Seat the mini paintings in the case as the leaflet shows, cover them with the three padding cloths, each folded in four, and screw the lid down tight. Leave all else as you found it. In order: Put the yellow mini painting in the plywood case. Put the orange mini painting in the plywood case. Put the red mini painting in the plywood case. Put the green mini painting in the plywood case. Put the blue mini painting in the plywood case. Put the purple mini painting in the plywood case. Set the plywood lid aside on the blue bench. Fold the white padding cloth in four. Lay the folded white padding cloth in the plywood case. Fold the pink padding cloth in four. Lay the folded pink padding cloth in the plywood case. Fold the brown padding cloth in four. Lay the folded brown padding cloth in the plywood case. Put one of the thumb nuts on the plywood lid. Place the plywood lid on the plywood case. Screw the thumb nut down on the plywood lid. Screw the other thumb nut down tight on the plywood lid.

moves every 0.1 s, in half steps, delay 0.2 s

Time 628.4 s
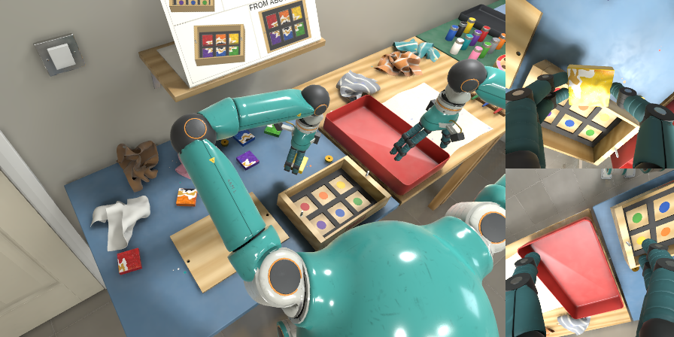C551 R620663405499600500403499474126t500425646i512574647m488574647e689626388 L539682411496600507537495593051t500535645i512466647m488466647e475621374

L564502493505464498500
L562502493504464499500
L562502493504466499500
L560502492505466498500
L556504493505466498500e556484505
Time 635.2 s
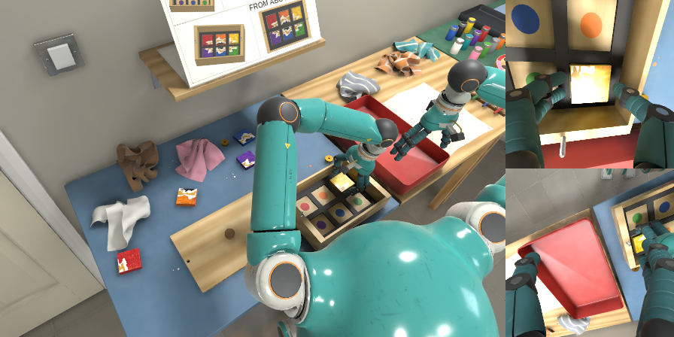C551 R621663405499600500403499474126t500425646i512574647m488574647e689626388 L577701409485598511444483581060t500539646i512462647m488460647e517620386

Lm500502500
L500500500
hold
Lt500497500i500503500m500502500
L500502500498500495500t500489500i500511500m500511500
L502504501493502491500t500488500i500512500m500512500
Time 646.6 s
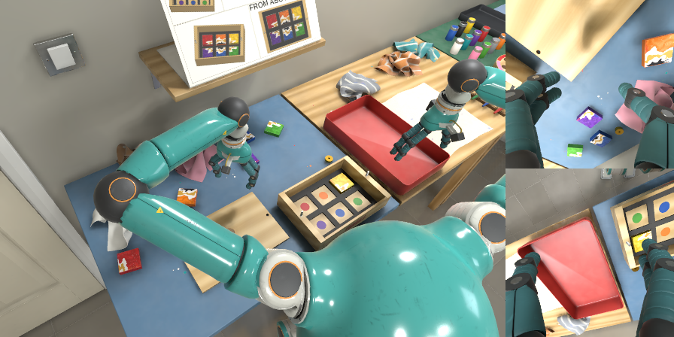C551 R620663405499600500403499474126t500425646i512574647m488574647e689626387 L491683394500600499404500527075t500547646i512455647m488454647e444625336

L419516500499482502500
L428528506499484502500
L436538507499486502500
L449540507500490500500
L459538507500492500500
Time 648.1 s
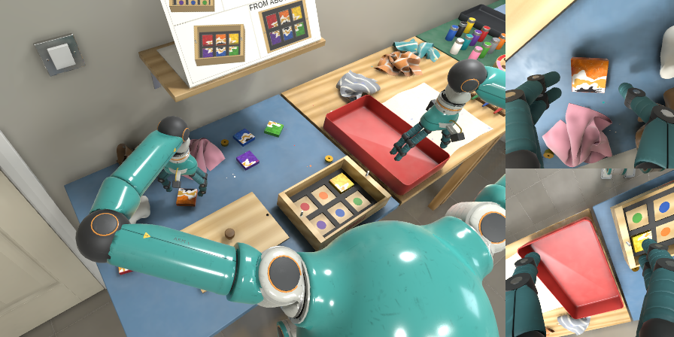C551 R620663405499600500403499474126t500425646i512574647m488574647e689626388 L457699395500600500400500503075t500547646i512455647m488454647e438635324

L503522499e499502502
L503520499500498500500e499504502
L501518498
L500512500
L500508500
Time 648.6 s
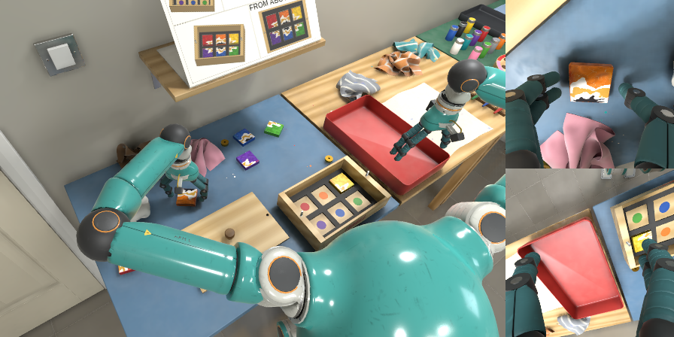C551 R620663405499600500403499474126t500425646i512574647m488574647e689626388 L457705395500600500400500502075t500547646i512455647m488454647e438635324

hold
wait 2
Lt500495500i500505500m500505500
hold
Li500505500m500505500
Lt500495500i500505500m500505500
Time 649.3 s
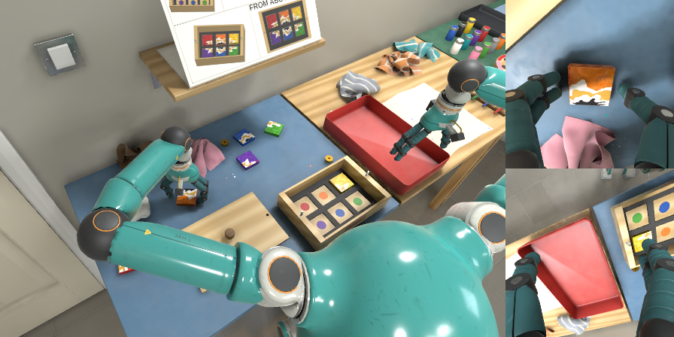C551 R620663405499600500403499474126t500425646i512574647m488574647e689627388 L457707395500600500400500502071t500545646i512456647m488456647e438635325

Li500505500m500505500
Lt500495500i500505500m500505500
Lt500495500i500505500m500505500
Lt500495500i500505500m500505500
Lt500495500i500505500m500505500
Lt500499500i500501500m500501500
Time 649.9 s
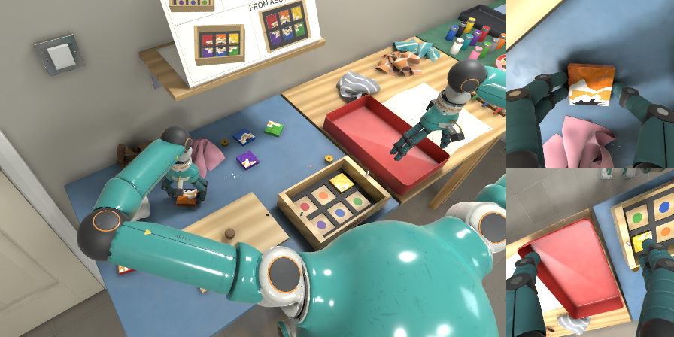C551 R620663405499600500403499474126t500425646i512574647m488574647e689627388 L457707395500600500400500502055t500537646i512465647m488465647e438635324

Lt500495499i500503499m500503499
Lt500491498i500506499m500506499
Lt500489498i500508499m500508499
hold
Lt500489498i500508499m500509499
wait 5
L503478499500506500500
L505456498500512500500
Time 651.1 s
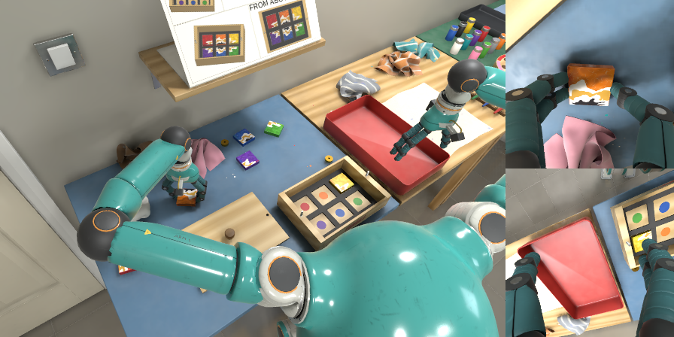C551 R620663405499600500403499474126t500425646i512574647m488574647e689627388 L457707395500600500400500502051t500535645i512466647m488466647e438635324

L511452498501520498500
L518456498501528498500
L526464499500532500500
L534470500500534500500
L542474500498536499500
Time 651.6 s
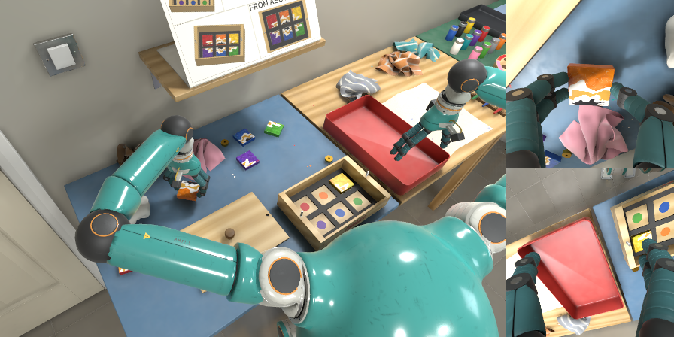C551 R620663405499600500403499474126t500425646i512574647m488574647e689627388 L460696395500600500402500520051t500535645i512466647m488466647e439634323

L546476502498536499500
L550480503500536500500
L552482502500534500500
L554484503500534500500
L556486503500534500500e513480528
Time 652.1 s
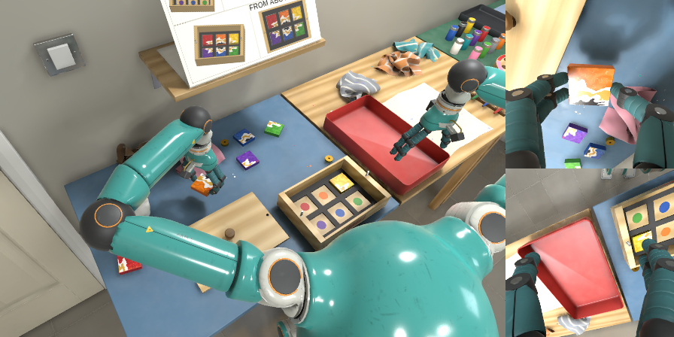C551 R620663405499600500403499474126t500425646i512574647m488574647e689627388 L473689395500600500414500552051t500535645i512466647m488466647e440631327

L559486502501536498500
L561488503501536498500
L561492503498534499500
L561492503498534499500
L560492505501536498500
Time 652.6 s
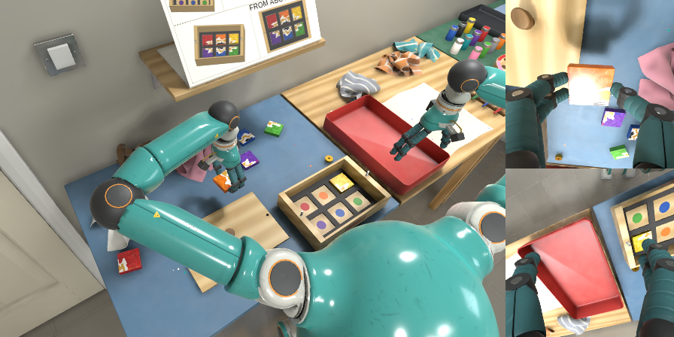C551 R620663405499600500403499474126t500425646i512574647m488574647e689626387 L489686396500600500437500577051t500535645i512466647m488466647e443627335

L560494505501536498500
L561496503500534500500e527480537
L559496502500534500500
L557496501501536498500
L557500501501536498500
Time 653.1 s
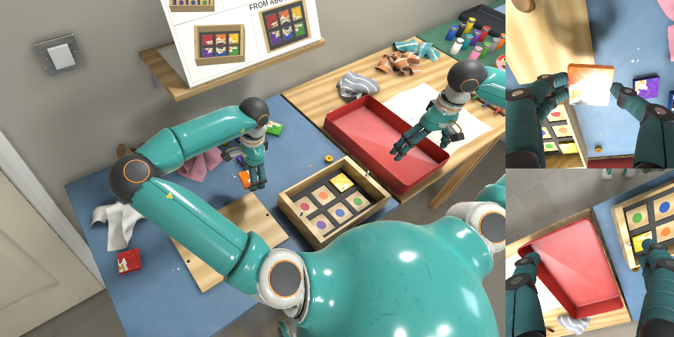C551 R620663405499600500403499474126t500425646i512574647m488574647e689626388 L506684397500600500466500594051t500535645i512466647m488466647e450623347

L554500503500534500500
L554500503500534500500
L554500503501534498500
L557500501501536498500
L557500501500536500500e540488536
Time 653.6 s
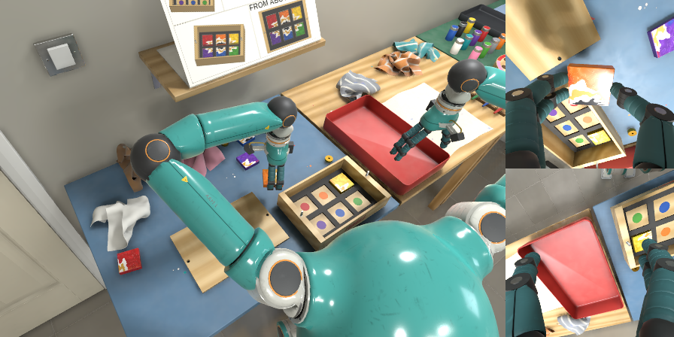C551 R620663405499600500403499474126t500425646i512574647m488574647e689626388 L521684397500600500499500600051t500535645i512466647m488466647e458620357

L557502501500534500500
L557502501501534498500
L557502501501536498500
L556502503500536500500
L556502503500534500500
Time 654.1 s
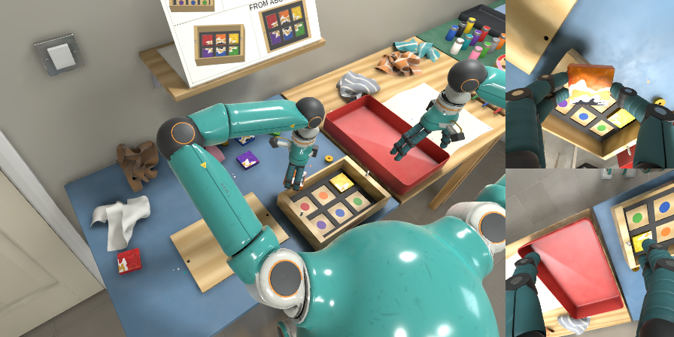C551 R620663405499600500403499474126t500425646i512574647m488574647e689626388 L537684398500600500533500594051t500535645i512466647m488466647e468619368

L555504501501534498500
L553504500501534498500
L549504501500536500500e542500524
L544508501500536500500
L539518499501532498500
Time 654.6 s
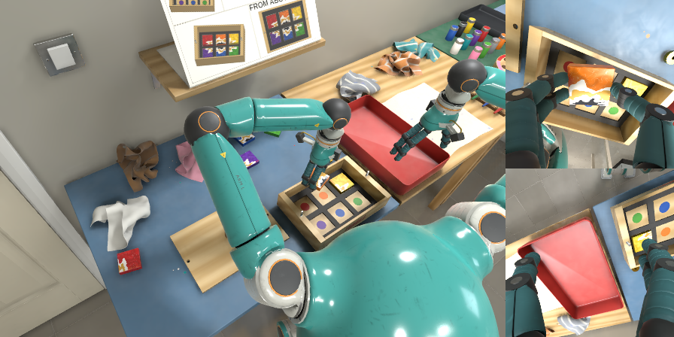C551 R620663405499600500403499474126t500425646i512574647m488574647e689626388 L553685399500600500562500578051t500535645i512466647m488466647e480620377

L528528499501528498500
L518542498500520500500
L509552499500512500500
L504548499501508498500
L503538499501506498500
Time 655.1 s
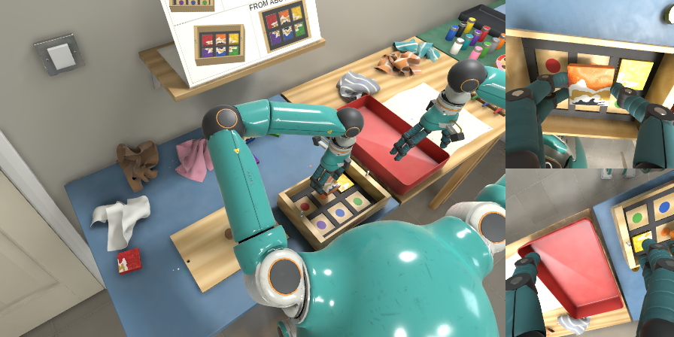C551 R620663405499600500403499474126t500425646i512574647m488574647e689626388 L561693398500600500580500559051t500535645i512466647m488466647e488624383

L501520498
L501506498
L500500500
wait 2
L500500500499500502500
hold
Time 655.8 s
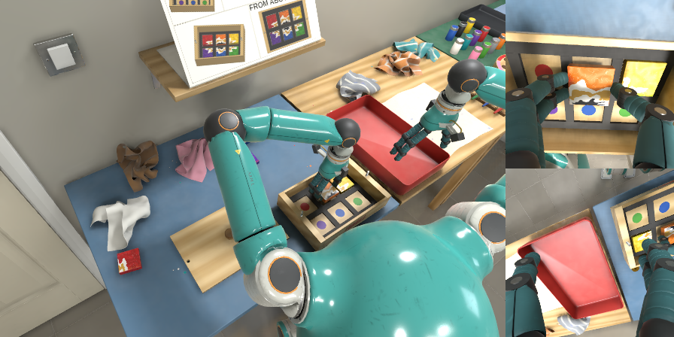C551 R620663405499600500403499474126t500425646i512574647m488574647e689626387 L561700398501600500582499557051t500535645i512466647m488466647e489628385

hold
hold
L499504502
L501508504
L501510504
L499510502
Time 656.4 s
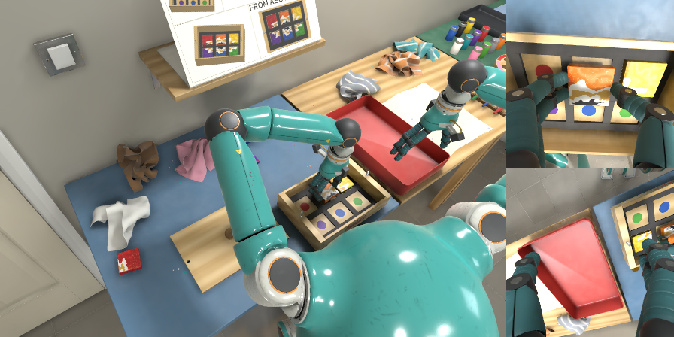C551 R620663405499600500403499474126t500425646i512574647m488574647e689626387 L561700399500600500582500557051t500535645i512466647m488466647e489628385

L499512502
L499512502
L500512500
L500510500
L500508500
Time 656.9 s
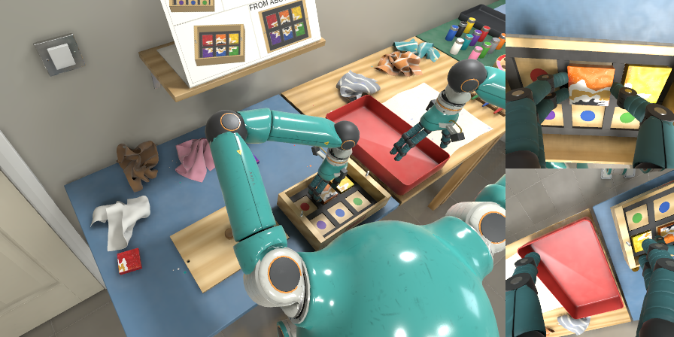C551 R620663405499600500403499474126t500425646i512574647m488574647e689626387 L561703399500600500582500557051t500535645i512466647m488466647e490630386

L500506500
L500500500
hold
hold
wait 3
Lt500492499i500506499m500506499
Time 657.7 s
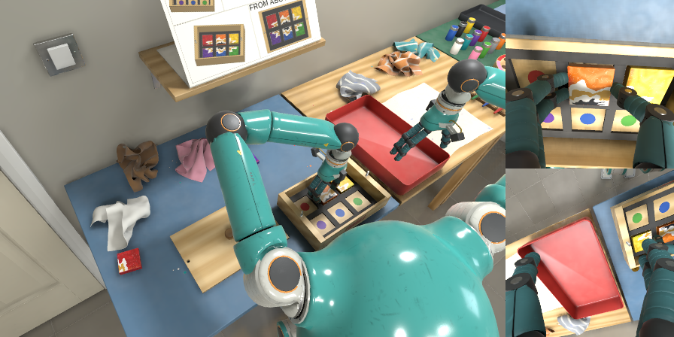C551 R620663405499600500403499474126t500425646i512574647m488574647e689626387 L561704399500600500582500557052t500535645i512466647m488466647e490631386

Lt500497500i500502500m500502500
Lt500501500i500499500m500499500
Lt500502500i500498500m500498500
Lt500502500i500497500m500497500
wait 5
L500478500
L498454499
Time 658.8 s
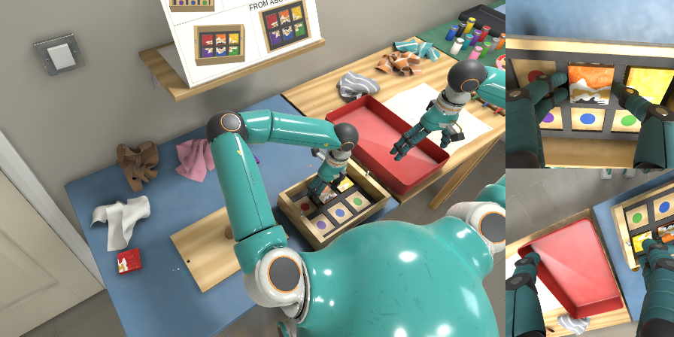C551 R620663405499600500403499474126t500425646i512574647m488574647e689626387 L561704399500600500582500557057t500538646i512463647m488463647e490631386

L486438497
L472432494
L454436487
L444448484500502500500
L461472490
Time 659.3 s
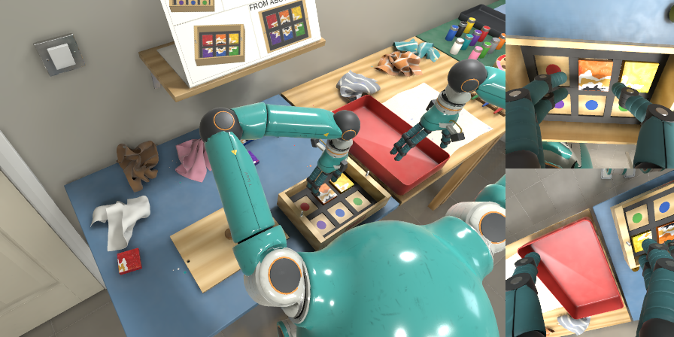C551 R621663405499600500403499474126t500425646i512574647m488574647e689626387 L558692399500600500582500557057t500538646i512463647m488463647e486625382

L487492495
L500500500
hold
L494500500t500504500i500496500m500496500
L464494489500502500500t500509500i500491500m500491500e468494476
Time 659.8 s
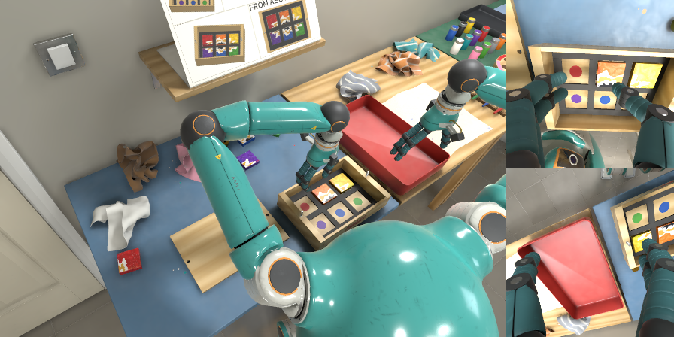C551 R621663405499600500403499475126t500425646i512574647m488574647e689626387 L550685396500600500583500556057t500538646i512463647m488463647e478623377

L431490479500504500500e438494454
L416488474500504500500
L414490473500504500500
L414494473500506500500
L414494473497506501500
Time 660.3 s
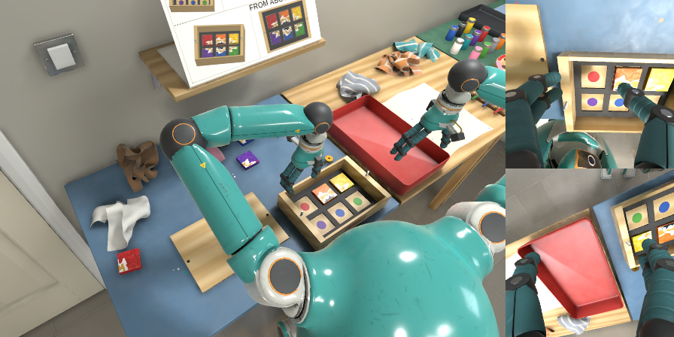C551 R620663405499600500403499474126t500425646i512574647m488574647e689626387 L537683392500600500584500554074t500546646i512455647m488455647e467622369

L417494472497506501500
L417496472499506502500e446510419
L417498470500506500500
L418498468500506500500
L416500467499504502500
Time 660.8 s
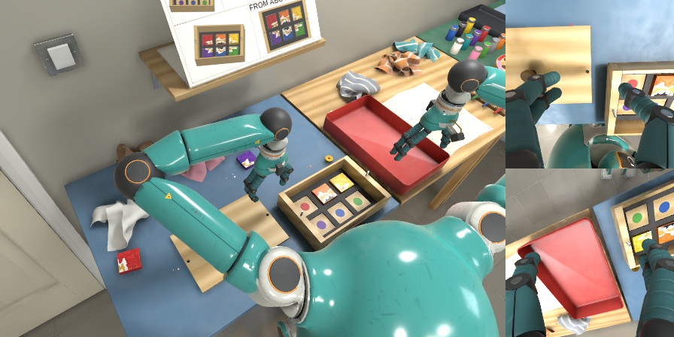C551 R620663405499600500403499474126t500425646i512574647m488574647e689626387 L514681385500600500587500549075t500547646i512455647m488455647e449626348

L416500467499504502500
L419502464499506502500
L420504463
L419504464500504500500
L419504464500506500500
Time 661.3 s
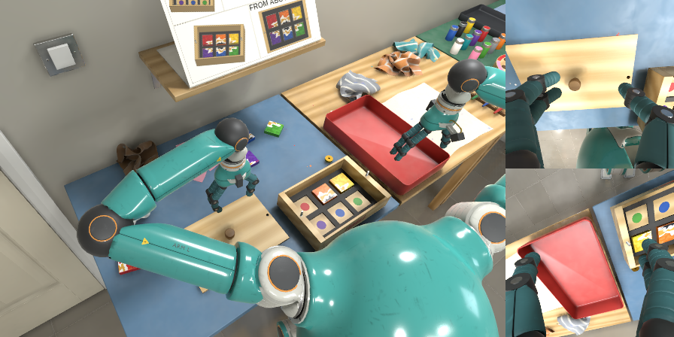C551 R620663405499600500403499474126t500425646i512574647m488574647e689627388 L491682375500600500589500545075t500547646i512455647m488455647e439633322

L420504463500506500500
L420506463499504502500
L420508463499504502500e511518429
L420510463500506500500e513522430
L420512463500506500500e515520440
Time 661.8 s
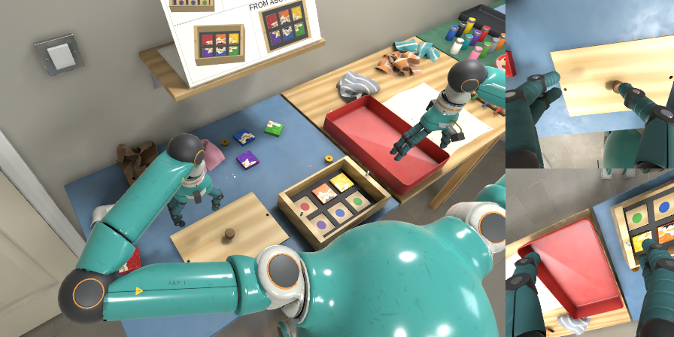C551 R620663405499600500403499474126t500425646i512574647m488574647e689627388 L468683364500600500591500541075t500547646i512455647m488455647e439637297

L421512461499504502500e517516447
L421514461499504502500e518512451
L422516463499504502500e516508461
L425522466499504502500e514508467
L431528468499504502500e512510472
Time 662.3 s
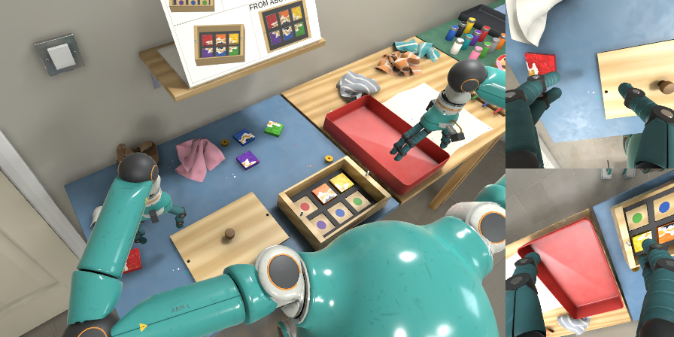C551 R620663405499600500403499474126t500425646i512574647m488574647e689626387 L446686353501600500593499536075t500547646i512455647m488455647e443642281

L443534475500504500500
L457538482
L469536487501502503500
L478530490
L488516493
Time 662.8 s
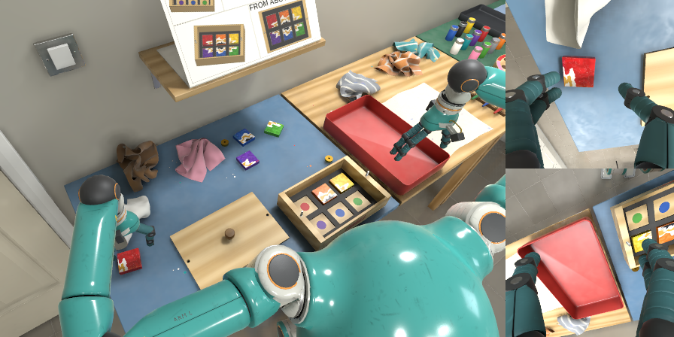C551 R620663405499600500403499474126t500425646i512574647m488574647e689626387 L429695346501600500594499533075t500547646i512455647m488455647e446644274

hold
hold
hold
L500508500
L500516500
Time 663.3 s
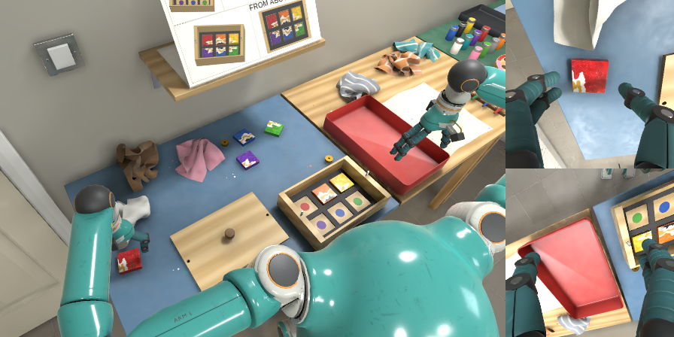C551 R620663405499600500403499474126t500425646i512574647m488574647e689626387 L426699344500600500595500532075t500547646i512455647m488455647e447644273

L500520500
L499522502
L499522502500498500500
L500520500
L500516500e498508499
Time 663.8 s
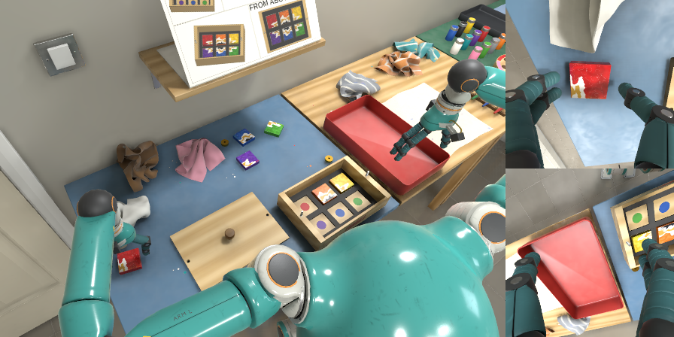C551 R620663405499600500403499474126t500425646i512574647m488574647e689626387 L426704344500600500594500533075t500547646i512455647m488455647e447644273

L500512500
hold
L500502500
hold
hold
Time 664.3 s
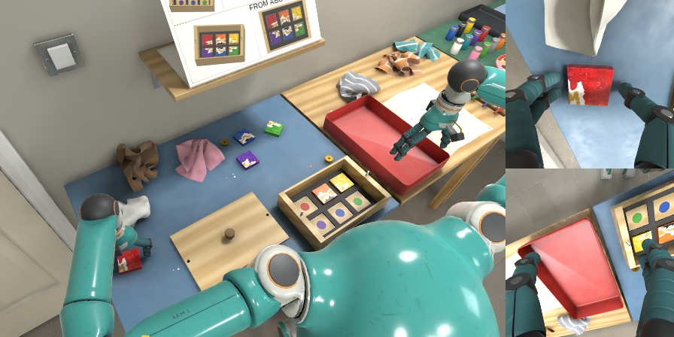C551 R620663405499600500403499474126t500425646i512574647m488574647e689626387 L426707344500600500594500533075t500547646i512455647m488455647e447645273

Lt500495500i500505500m500505500
hold
Li500505500
Lt500496500i500505500m500505500
Lt500495500i500505500m500505500
Li500505500m500505500
Lt500495500i500505500m500505500
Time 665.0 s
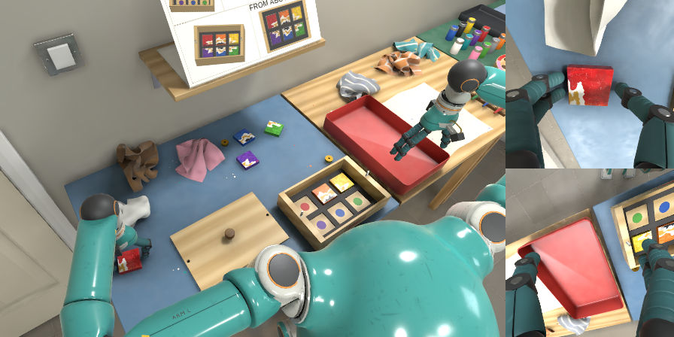C551 R620663405499600500403499474126t500425646i512574647m488574647e689626387 L426707344500600500594500533063t500541646i512461647m488460647e447645273

Lt500495500i500505500m500505500
Lt500495500i500505500m500505500
Lt500499500i500501500m500501500
Lt500495499i500503499m500503499
Lt500491498i500506499m500506499
Lt500489498i500508499m500508499
Lm500508499
Lt500489498i500509499m500509499
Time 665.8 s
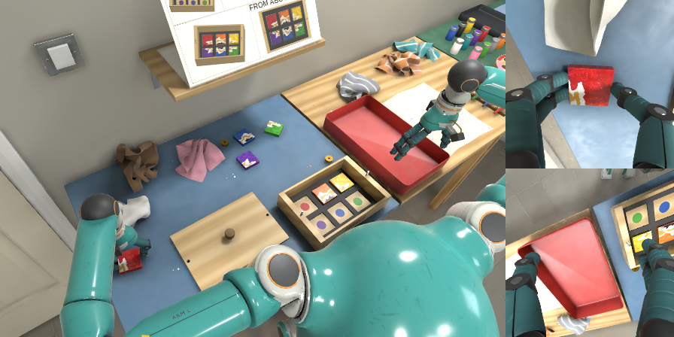C551 R620663405499600500403499474126t500425646i512574647m488574647e689626387 L426707344500600500594500533052t500535646i512466647m488466647e447645273

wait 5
L504478501498496499500
L510456502498490499500
L524446504500482500500
L539446510500474500500
L555452518500468500500e495500509
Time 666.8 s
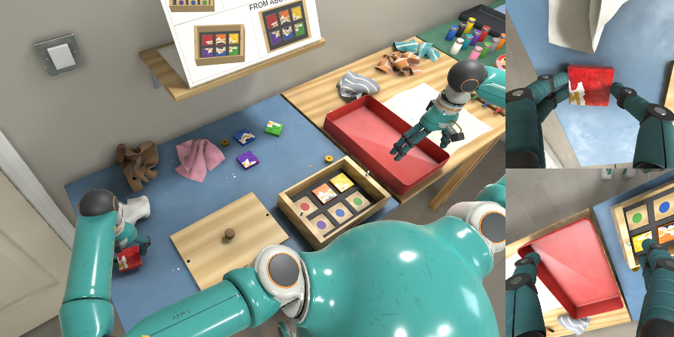C551 R620663405499600500403499475126t500425646i512574647m488574647e689626387 L427702345500600499593500537051t500535646i512466647m488466647e447644273

L570462525502466501500e492500516
L576468530502466501500e489494524
L580474531502466501500e487490531
L580478531503468499500e484492537
L582480532503468499500
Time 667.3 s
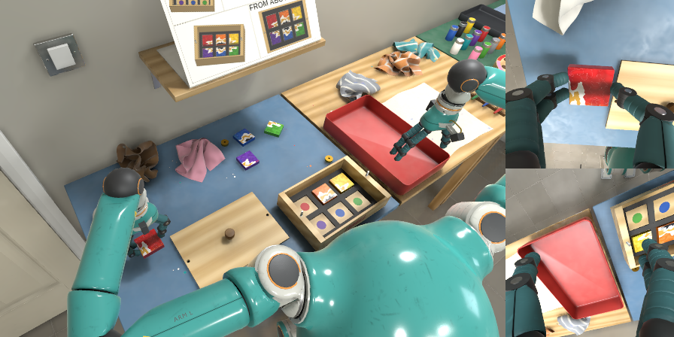C551 R620663405499600500403499474126t500425646i512574647m488574647e689626388 L443690350499600501578500562051t500535646i512466647m488466647e445643276

L581484534503468499500
L581488534503468499500
L582488532503468499500
L582490532502468501500
L582492532503468499500
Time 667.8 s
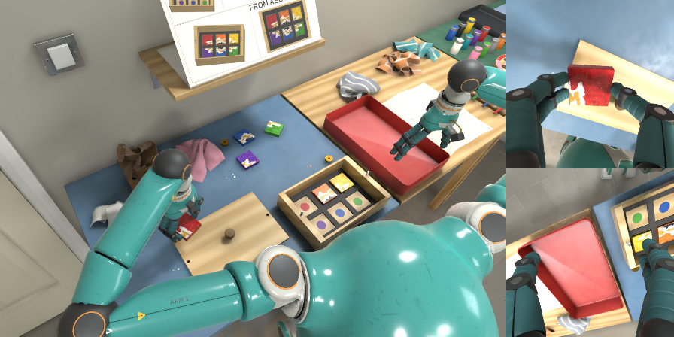C551 R620663405499600500403499474126t500425646i512574647m488574647e689626388 L465685359498600503556499583051t500535646i512466647m488466647e441639289

L584494533504468499500
L585496531504468499500
L583498530504466499500
L583500530503466499500e518474604
L584500533503466499500
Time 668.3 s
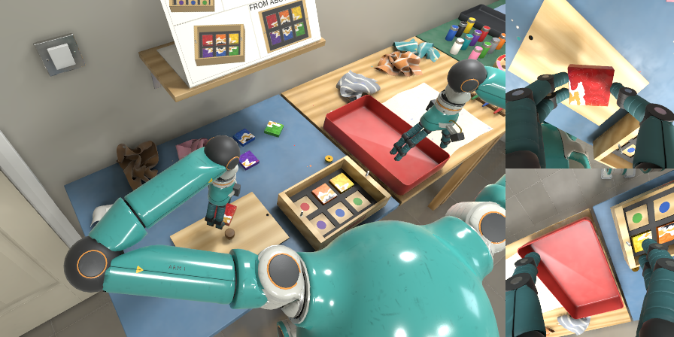C551 R620663405499600500403499474126t500425646i512574647m488574647e689626388 L488682368496600505529496596051t500535646i512466647m488466647e438634314

L584500533504468499500
L585502531505468498500
L583502530505468498500
L583502530505468498500e562474588
L583504530505468498500e569472580
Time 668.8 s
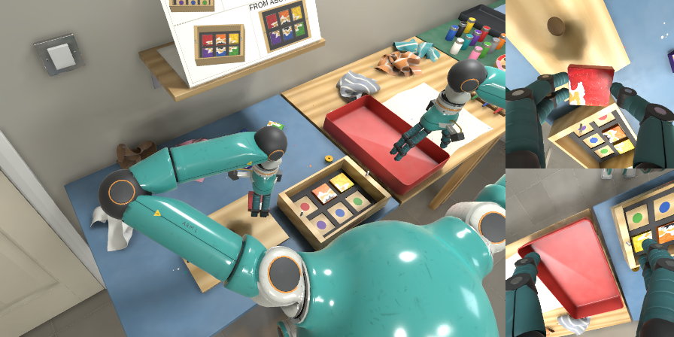C551 R620663405499600500403499474126t500425646i512574647m488574647e689626388 L512683377494600507498493600051t500535646i512466647m488466647e446627344

L585504531505468498500
L582504527505466498500
L578508524507466498500
L565518515507468498500
L547530506505470498500
